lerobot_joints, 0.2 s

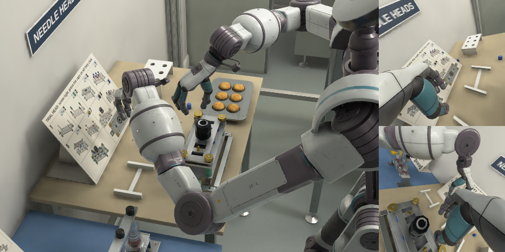R joints 65 58 -60 131 55 -68 33, 547 -134 219, 2 0 -100, 82 58 2, 46, tips 21 25 153, 33 90 154, 9 92 154. L joints 59 17 -43 94 39 -82 13, 747 -43 193, 0 0 -100, -82 58 0, 38, tips 21 -29 153, 34 -87 154, 9 -87 154. Torso joints 554. Base. Camera 92 1259 1349, 25 -73 -64, -95 -30 -3
{"right_j1.pos": 64.8, "right_j2.pos": 58.4, "right_j3.pos": -60.2, "right_j4.pos": 130.6, "right_j5.pos": 55.0, "right_j6.pos": -68.1, "right_j7.pos": 32.8, "right_grip.pos": 38, "right_thumb_x.pos": 21.3, "right_thumb_y.pos": 24.9, "right_thumb_z.pos": 153.0, "right_index_x.pos": 33.5, "right_index_y.pos": 90.2, "right_index_z.pos": 154.3, "right_middle_x.pos": 9.2, "right_middle_y.pos": 91.8, "right_middle_z.pos": 154.4, "left_j1.pos": 59.3, "left_j2.pos": 17.1, "left_j3.pos": -43.1, "left_j4.pos": 94.4, "left_j5.pos": 39.0, "left_j6.pos": -81.9, "left_j7.pos": 12.8, "left_grip.pos": 32, "left_thumb_x.pos": 21.3, "left_thumb_y.pos": -28.7, "left_thumb_z.pos": 153.1, "left_index_x.pos": 33.9, "left_index_y.pos": -87.4, "left_index_z.pos": 154.3, "left_middle_x.pos": 9.3, "left_middle_y.pos": -87.2, "left_middle_z.pos": 154.1, "t1.pos": 553.6, "forward.pos": 0.0, "left.pos": 0.0, "turn_left.pos": 0.0}

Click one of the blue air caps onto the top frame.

{"right_j1.pos": 66.3, "right_j2.pos": 58.3, "right_j3.pos": -60.2, "right_j4.pos": 125.1, "right_j5.pos": 54.9, "right_j6.pos": -67.6, "right_j7.pos": 33.5, "right_grip.pos": 25, "right_thumb_x.pos": 21.3, "right_thumb_y.pos": 33.3, "right_thumb_z.pos": 153.1, "right_index_x.pos": 33.5, "right_index_y.pos": 83.2, "right_index_z.pos": 154.3, "right_middle_x.pos": 9.2, "right_middle_y.pos": 84.3, "right_middle_z.pos": 154.3, "left_j1.pos": 59.4, "left_j2.pos": 17.1, "left_j3.pos": -43.1, "left_j4.pos": 94.5, "left_j5.pos": 39.0, "left_j6.pos": -81.9, "left_j7.pos": 12.8, "left_grip.pos": 32, "left_thumb_x.pos": 21.2, "left_thumb_y.pos": -28.8, "left_thumb_z.pos": 153.1, "left_index_x.pos": 33.2, "left_index_y.pos": -87.8, "left_index_z.pos": 154.3, "left_middle_x.pos": 9.4, "left_middle_y.pos": -87.1, "left_middle_z.pos": 154.1, "t1.pos": 553.1, "forward.pos": 0.0, "left.pos": 0.0, "turn_left.pos": 0.0}
